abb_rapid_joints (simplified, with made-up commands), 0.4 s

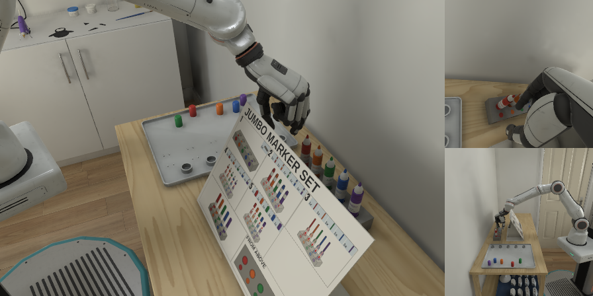R joints 29 32 85 -44 41 39, 670 -394 170, -5 -3 -100, 56 -83 -1, 20, tips 21 37 177, 22 96 178, 9 61 105, -14 57 94, -30 56 84. Torso joints 496. Base. Camera 130 -900 715, 44 63 -64, 79 -61 -6
MoveAbsJ [28.5,31.7,85.5,-44.0,40.7,39.0], v10, fine, tool0;
g_MoveTo 20.2;
Set_thumb [21.4,37.2,176.8];
Set_index [21.8,96.1,178.2];
Set_middle [9.3,61.2,104.8];
Set_ring [-13.8,56.8,94.3];
Set_little [-30.0,55.8,84.5];
Set_torso [496.0];
Set_base [0.0,0.0,0.0];

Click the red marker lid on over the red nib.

MoveAbsJ [20.4,26.4,96.9,-50.7,38.2,50.4], v300, fine, tool0;
g_MoveTo 20.0;
Set_thumb [21.4,36.7,176.2];
Set_index [21.8,95.0,178.1];
Set_middle [9.2,61.4,105.0];
Set_ring [-13.9,57.2,93.8];
Set_little [-30.2,55.9,83.8];
Set_base [0.0,-0.1,0.0];
